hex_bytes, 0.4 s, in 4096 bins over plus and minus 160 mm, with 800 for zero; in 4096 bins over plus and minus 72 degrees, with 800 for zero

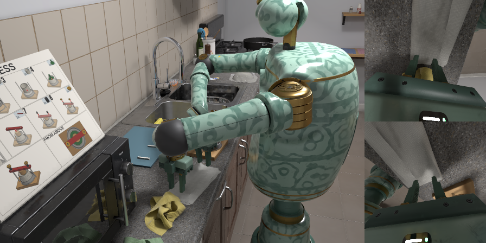R 61 688 1215, 8 99 9, -73 0 69, 33. L -44 687 1039, 0 100 -1, 83 -1 -55, 34. Base. Camera 726, -1 39 92, 100 4 0

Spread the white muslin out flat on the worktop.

81D94084A80D7AE873B2D7AC71A856800800800B7A800800800
